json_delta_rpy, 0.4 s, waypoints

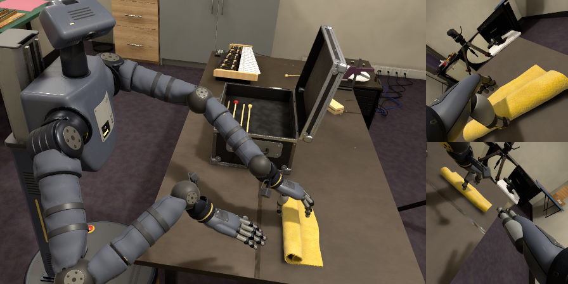R 519 -239 765, 8 1 -100, 99 10 8, 29, tips 55 104 74, 27 143 97, 5 153 102, -18 145 97, -40 123 85. L 748 -19 686, 19 -1 -98, -98 4 -19, 74, tips 15 -3 124, 21 -92 125, 4 -92 125, -12 -92 122, -28 -93 107. Base. Camera 477 -980 1608, -2 82 -57, 100 7 6

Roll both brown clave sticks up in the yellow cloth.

{"right": {"position": {"x": 0.2, "y": 0.0, "z": -0.1}, "thumb": {"thumb_x": 0.3, "thumb_y": -0.5, "thumb_z": 0.3}, "index": {"index_x": -0.1, "index_y": 0.0, "index_z": 0.0}, "middle": {"middle_x": -0.4, "middle_y": -0.4, "middle_z": 0.4}, "ring": {"ring_x": 0.1, "ring_y": -0.2, "ring_z": -0.1}, "little": {"little_x": 0.2, "little_y": -0.1, "little_z": 0.0}}, "left": {"position": {"x": 0.4, "y": -2.5, "z": -25.7}, "rotation": {"roll": 0.1, "pitch": 1.4, "yaw": 0.1}, "thumb": {"thumb_x": 0.0, "thumb_y": 0.4, "thumb_z": 0.0}, "index": {"index_x": 0.0, "index_y": 0.7, "index_z": 0.1}, "middle": {"middle_x": -0.1, "middle_y": 0.2, "middle_z": 0.0}, "ring": {"ring_x": -0.1, "ring_y": 0.6, "ring_z": 0.2}, "little": {"little_x": 0.6, "little_y": 0.1, "little_z": 0.7}}}
